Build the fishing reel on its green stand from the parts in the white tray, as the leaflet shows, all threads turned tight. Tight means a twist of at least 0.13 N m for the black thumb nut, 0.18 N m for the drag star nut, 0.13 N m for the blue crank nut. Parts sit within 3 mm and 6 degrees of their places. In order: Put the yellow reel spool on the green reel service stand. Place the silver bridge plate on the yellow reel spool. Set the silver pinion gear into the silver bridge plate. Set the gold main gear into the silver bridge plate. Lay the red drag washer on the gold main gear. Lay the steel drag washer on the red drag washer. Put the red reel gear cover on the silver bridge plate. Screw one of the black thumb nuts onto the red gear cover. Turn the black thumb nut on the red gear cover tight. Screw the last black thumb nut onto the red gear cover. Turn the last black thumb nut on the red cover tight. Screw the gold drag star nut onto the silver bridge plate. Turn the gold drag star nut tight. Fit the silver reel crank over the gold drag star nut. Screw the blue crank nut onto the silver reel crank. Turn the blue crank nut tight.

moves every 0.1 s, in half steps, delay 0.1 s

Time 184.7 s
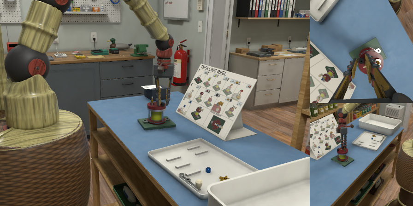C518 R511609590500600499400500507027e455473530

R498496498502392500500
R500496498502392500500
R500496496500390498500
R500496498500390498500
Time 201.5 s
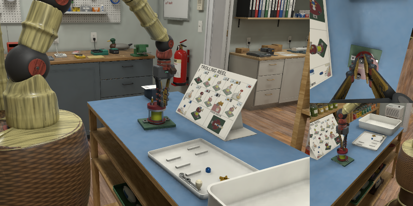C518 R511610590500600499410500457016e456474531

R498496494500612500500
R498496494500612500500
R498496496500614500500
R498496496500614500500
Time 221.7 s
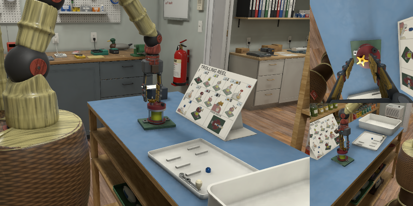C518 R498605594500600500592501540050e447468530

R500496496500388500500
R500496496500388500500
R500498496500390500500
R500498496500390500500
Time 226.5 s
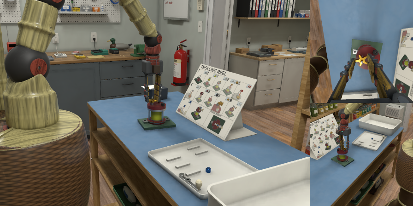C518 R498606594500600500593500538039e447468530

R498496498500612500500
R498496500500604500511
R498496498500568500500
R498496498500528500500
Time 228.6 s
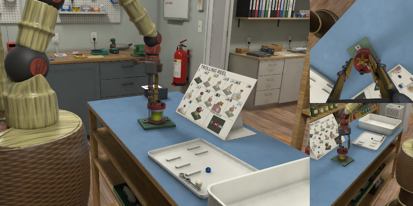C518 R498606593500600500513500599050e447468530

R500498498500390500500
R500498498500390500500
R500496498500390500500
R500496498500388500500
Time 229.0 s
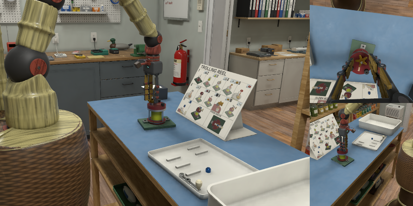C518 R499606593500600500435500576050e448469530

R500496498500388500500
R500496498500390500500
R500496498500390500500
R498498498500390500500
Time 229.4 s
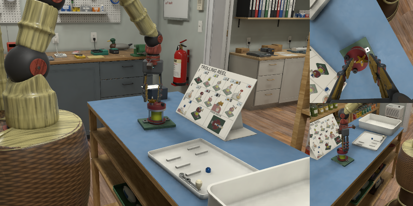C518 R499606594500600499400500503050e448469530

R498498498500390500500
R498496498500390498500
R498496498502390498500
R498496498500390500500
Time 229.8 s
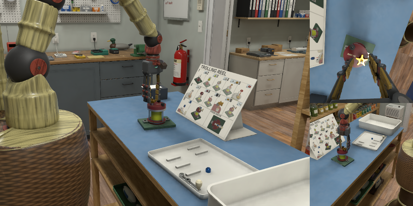C518 R498606594500600499430500428050e448469530

R500496498500396500481
R500496498500432500500
R498496496500472500500
hold
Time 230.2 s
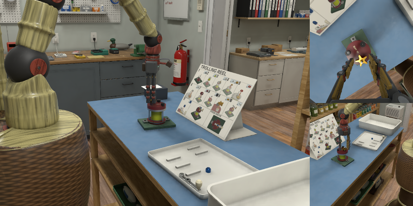C518 R498606594500600499485499401050e448469530

R498496498500498500500
hold
hold
hold
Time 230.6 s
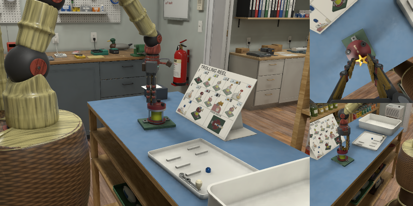C518 R498606594500600499486499401040e447469531

hold
R500498496502546500500
R502498496502592500500
R502498496500610500500
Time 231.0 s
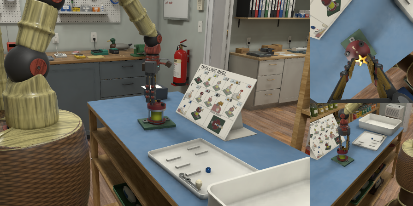C518 R498606594500600500464500407039e448469530

R500498496500612500500
R500498494500610500500
R500498494500610500500
R500498494500610500500
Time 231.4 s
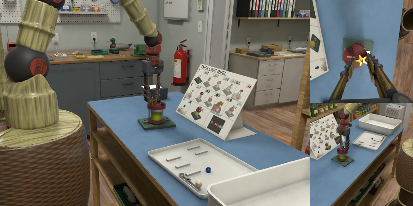C518 R499606594500600499407500464039e448469530

R498498494500610500500
R498498494500610500500
R498498494500610500500
R496498494500610500500
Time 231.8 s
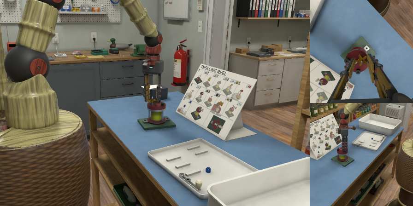C518 R499606594500600500410500544039e448469530

R496498494500612500500
R496498494500612500500
R496498494500610500500
R496498496500610500500
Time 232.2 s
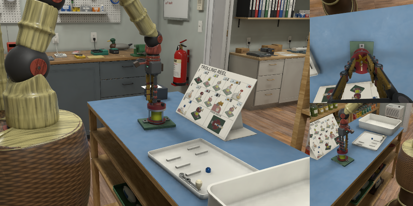C518 R499606594500600500473500596039e448469530

R496498496500610502500
R496498496502610502500
R496498498500610500500
R496498498500610500500
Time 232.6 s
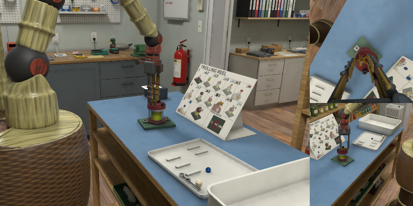C518 R499606593500600500553500585039e448469530

R496498498500610500500
R496498500500610500500
R496498500500610500500
R498498500502610500500
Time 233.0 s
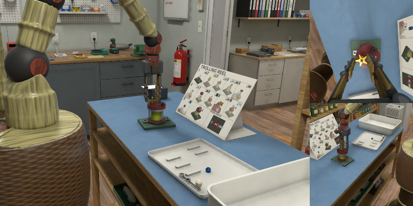C518 R498606593500600499598500519039e448469530

R498498500502604500511
R498498500500568500500
R498498498500528500500
R498498498502508500500
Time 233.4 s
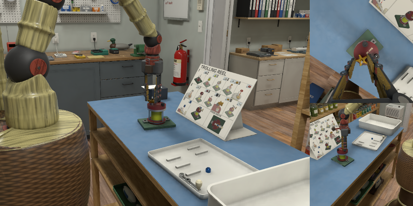C518 R498606594500600499591500459039e448469530

hold
hold
hold
hold
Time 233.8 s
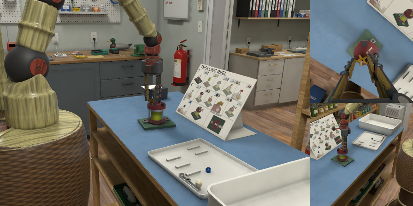C518 R498606594500600500590500457041e447469530

hold
hold
hold
hold
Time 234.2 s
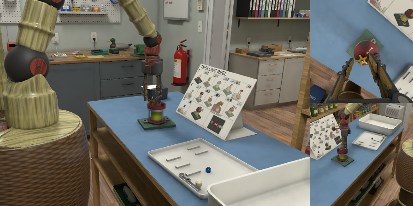C518 R498606594500600500590500457050e447469530

R500496498500454500500
R500496498500408500500
R500496496500390500500
R500496494500388500500
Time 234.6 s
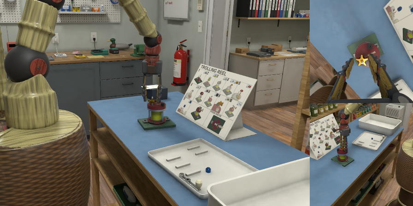C518 R498606594500600500600500499050e448469530

R500496496500388500500
R500496496500390500500
R500496496500390500500
R500496496500390500500
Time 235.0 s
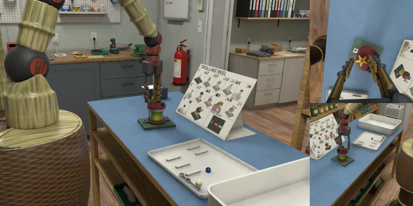C518 R498606593500600500567501574050e448469530

R500496496500390500500
R500496496500390500500
R500496498500390500500
R500496498500390500500
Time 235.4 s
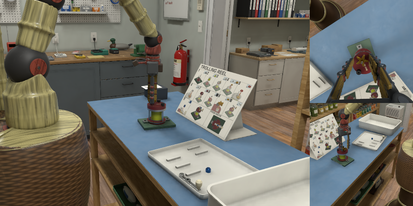C518 R498606593500600499491501600050e448469530

R500496498500390500500
R500498498500388500500
R500498498500388500500
R500496498500390500500
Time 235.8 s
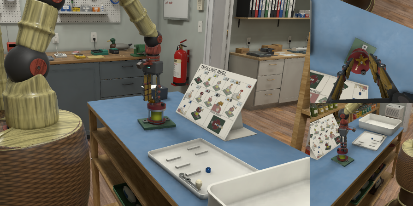C518 R499606594500600499420500560050e448469530

R500496498500390500500
R500496498500390500500
R500498498500390500500
R498496498502390500500
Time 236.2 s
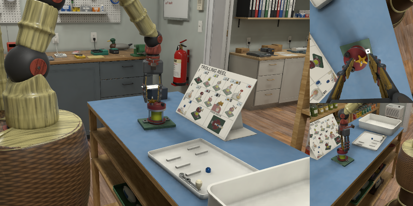C518 R499606594500600499402500481050e448469531

R498496498502390500500
R498496498500390500500
R498496498500390500500
R498496498500396500481
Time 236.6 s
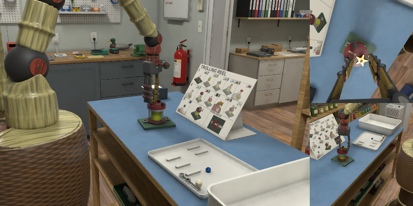C518 R498606594500600499448499415050e448469530

R498496498500432500500
R498498498500472500500
R500498496500492500500
R500496496
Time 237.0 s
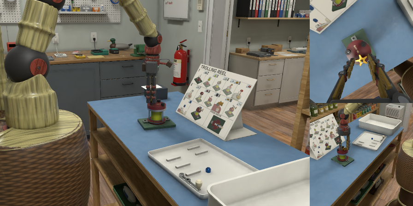C518 R498606594500600499487499401042e448469531

hold
hold
hold
hold
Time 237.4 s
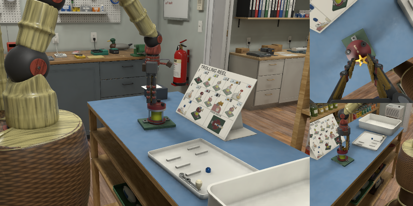C518 R498606594500600499488499401039e448469531

R500496496502546500500
R500496496502594500500
R500496496500610500500
R500496496500612498500
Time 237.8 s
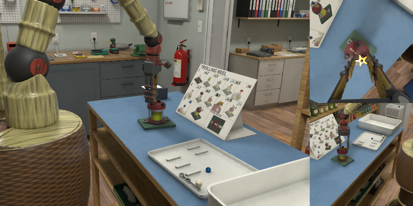C518 R498606594500600499446499416039e448469531

R500496494500612498500
R500496494500610500500
R500496494500610500500
R498496494500610500500
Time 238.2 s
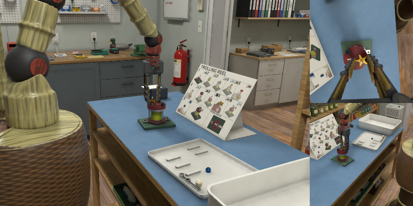C518 R499606594500600499401500483039e448469530

R498496494500610500500
R498496494500612500500
R496496494500612500500
R496496494500610500500
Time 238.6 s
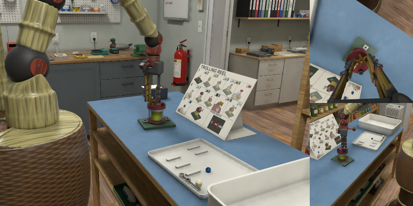C518 R499606594500600500422500562039e448469530

R496496494500610500500
R496496496500610500500
R496496496500610500500
R494496496500612500500
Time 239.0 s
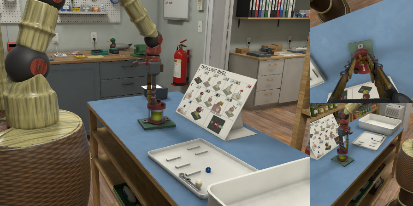C518 R499606593500600500493500600039e448469530

R496496498500612500500
R496496498500610500500
R496496498500610500500
R496496498500610500500
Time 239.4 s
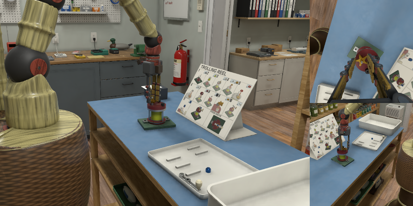C518 R498606593500600500569500572039e448469530

R496496500500610500500
R496496500500610500500
R498496500500612500500
R498496500502604500511
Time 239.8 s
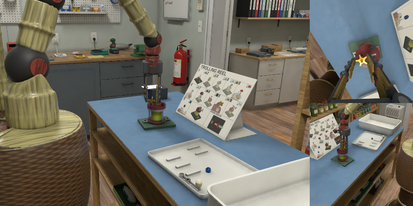C518 R498606594500600500600500497039e448469530

R498496500502568500500
R498496498500528500500
R498496498500508500500
hold
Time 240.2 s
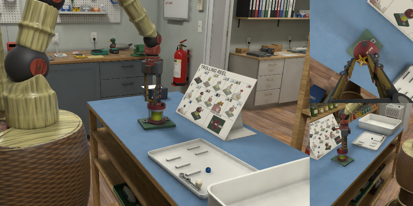C518 R498606594500600500590500457044e447469530

R500496498
hold
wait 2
R500496496500454500500
R500496496500406500500
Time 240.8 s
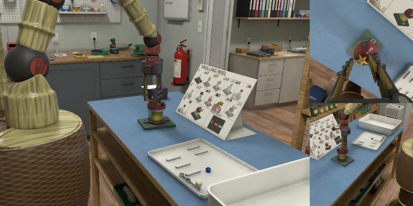C518 R498606594500600500590500456050e448469530

R500496496500390500500
R498496496500390500500
R498496496500390500500
R500496496500390500500
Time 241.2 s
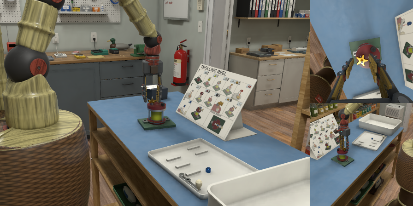C518 R498606594500600500595500530050e448469530

R500496496500390500500
R500496496500388500500
R500496496500388500500
R502496496500390500500
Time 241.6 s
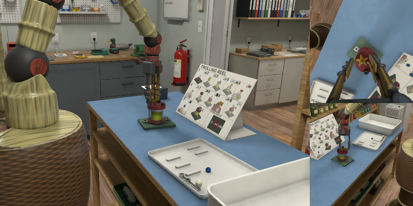C518 R498606593500600500542500591050e448469530

R502496498500390500500
R500498498500390500500
R500498498500390500500
R500496498500390500500
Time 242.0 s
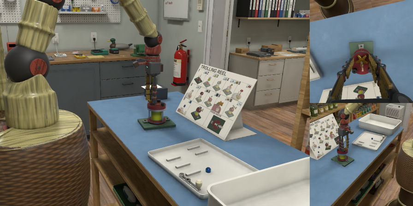C518 R498606593500600500461500592050e448469530

R500496498500390500500
R500496498500390500500
R500496498500390500500
R500496498500390500500
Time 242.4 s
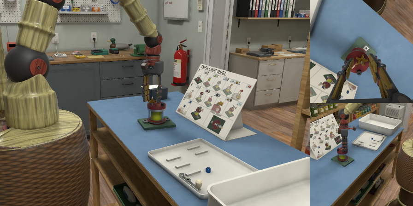C518 R499606594500600499406500534050e448469530

R498498498500388500500
R498498498500388500500
R498496498500390500500
R498496498502390500500
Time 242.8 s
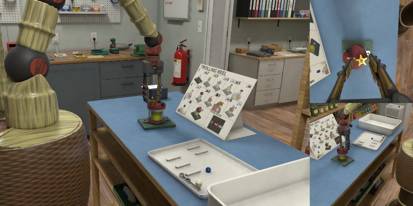C518 R499606594500600499412499452050e448469531

R498496498502390500500
R498498496500396498482
R498496498500432498500
R498496498500472500500
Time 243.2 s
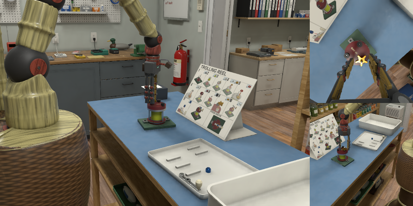C518 R498606594500600500474500403050e448469531

hold
hold
hold
hold
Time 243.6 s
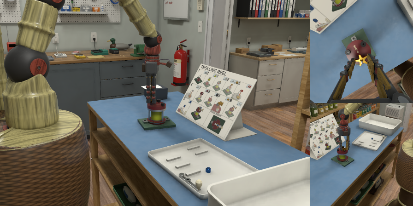C518 R498606594500600499486499401040e448469531

hold
R500496496500544500500
R502496496500588500500
R502496496500606500500
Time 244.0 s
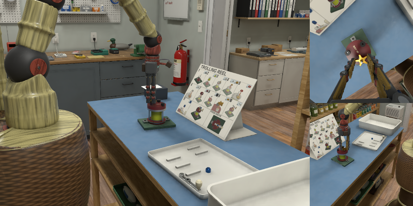C518 R498606594500600499474499403039e448469531

R502496496502606500500
R500496494502606500500
R500496494500606500500
R500496494500606500500
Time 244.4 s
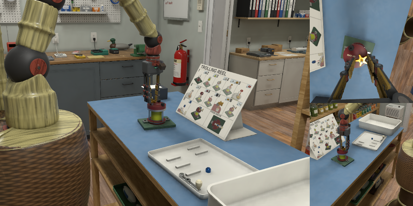C518 R499606594500600500413500451039e448469530

R498496494500606500500
R498496494500608500500
R498496494500608500500
R496496494500606500500
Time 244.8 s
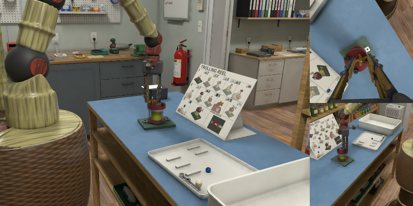C518 R499606594500600500404500529039e448469530

R496496494500606502500
R496496494500606502500
R496496494500606502500
R496496496500608500500
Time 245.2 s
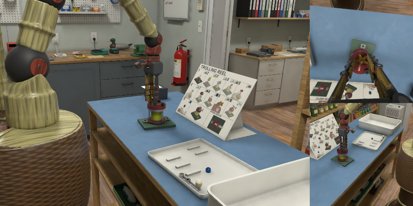C518 R499606594500600500454500589039e448469530

R494496496500608500500
R494496496500606500500
R494496498502606500500
R496496498502606500500
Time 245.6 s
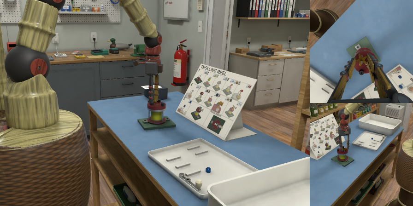C518 R499606593500600499532501595039e448469530

R496496498502606500500
R496496500502606500500
R496496500502604500500
R496496500502582500500
